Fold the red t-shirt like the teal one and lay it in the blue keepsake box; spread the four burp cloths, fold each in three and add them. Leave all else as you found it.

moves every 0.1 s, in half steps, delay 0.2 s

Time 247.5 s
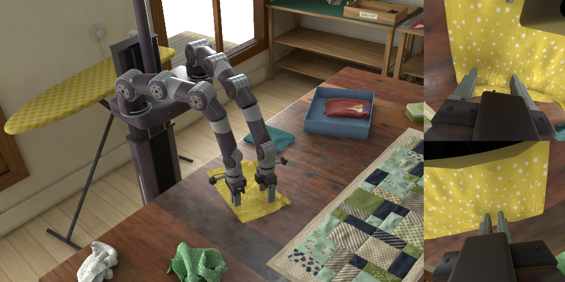C534 R498804573500600500535500406015e475682585 L532802581500600500465500594070e508695622

hold
R499498503499500498497
R498498501500500500496
R498498501500500500500
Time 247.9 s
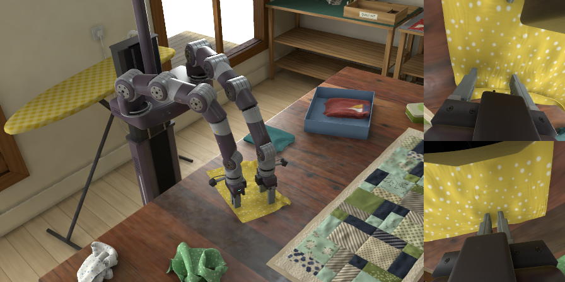C534 R498805573500600500535500406015e475683585 L532803582500600500465500594070e508695623

hold
hold
R499500503 L503498503
L511500506
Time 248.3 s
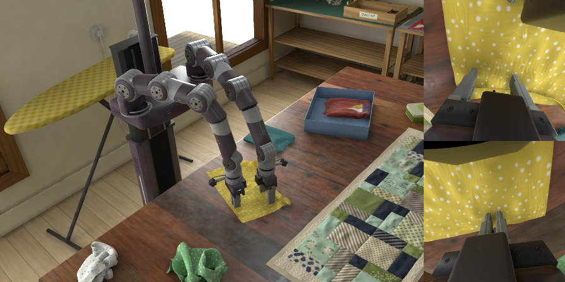C534 R498806573500600500535500406011e475683585 L532803582500600500465500594070e508695623

R500500500500500500503 L517500508
L520498511
R498500501 L525498511
L527498512
